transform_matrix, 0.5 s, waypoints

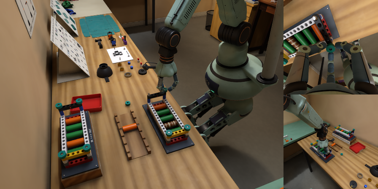R 373 140 104, 0 -1 -100, -76 -65 1, 27, tips 0 -21 146, 19 11 146, -19 11 146. Base. Camera 647 838 683, -17 -75 -64, -97 25 -3
matrix: 0.651 -0.759 -0.003 0.373 -0.759 -0.651 -0.005 0.140 0.002 0.006 -1.000 0.104; gripper: 0.027; thumb: 0.000 -0.021 0.146; index: 0.019 0.011 0.146; middle: -0.019 0.011 0.146
base: 0.000 0.000 0.000

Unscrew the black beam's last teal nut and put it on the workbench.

matrix: 0.945 -0.327 0.000 0.373 -0.327 -0.945 -0.006 0.140 0.002 0.006 -1.000 0.104; gripper: 0.007; thumb: 0.000 -0.016 0.145; index: 0.013 0.007 0.144; middle: -0.012 0.006 0.144
